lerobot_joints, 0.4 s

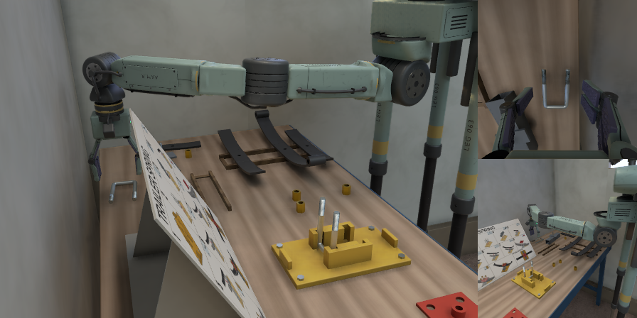R joints 0 97 93 51 83 92 -120, 842 -287 72, 1 0 -100, 94 -35 1, 84. Torso joints 619. Base. Camera 1094 732 515, -46 -80 -39, -86 51 -3
{"j1.pos": -0.4, "j2.pos": 97.1, "j3.pos": 93.1, "j4.pos": 50.9, "j5.pos": 82.9, "j6.pos": 91.9, "j7.pos": -120.1, "grip.pos": 70, "t1.pos": 619.0, "forward.pos": 0.0, "left.pos": 0.0, "turn_left.pos": 0.0}

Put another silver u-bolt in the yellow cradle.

{"j1.pos": -1.7, "j2.pos": 95.1, "j3.pos": 93.8, "j4.pos": 53.8, "j5.pos": 83.8, "j6.pos": 89.3, "j7.pos": -121.6, "grip.pos": 70, "t1.pos": 619.0, "forward.pos": -0.2, "left.pos": 0.1, "turn_left.pos": 0.0}
